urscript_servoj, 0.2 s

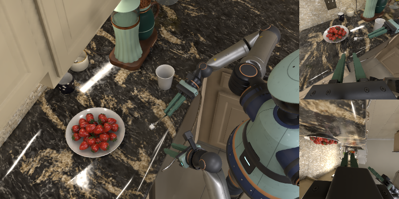R joints 97 143 -130 136 -38 23 -92, 286 -347 1031, 85 40 -35, -43 90 0, 7. L joints 71 16 -71 118 -122 65 27, 364 -140 1120, 24 -73 -64, -95 -32 0, 22. Torso joints 429. Camera 664 500 2330, -20 -57 -80, -94 35 -2
servoj([1.6876, 2.4918, -2.2617, 2.3707, -0.6552, 0.4076, -1.5984]) # right
rq_move(232) # right
servoj([1.2471, 0.2772, -1.2371, 2.0676, -2.1262, 1.1323, 0.4757]) # left
rq_move(184) # left
set_torso([0.429])

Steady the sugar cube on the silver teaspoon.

rq_move(255) # right
servoj([1.2538, 0.3706, -1.1923, 2.1401, -2.0541, 1.1469, 0.4493]) # left
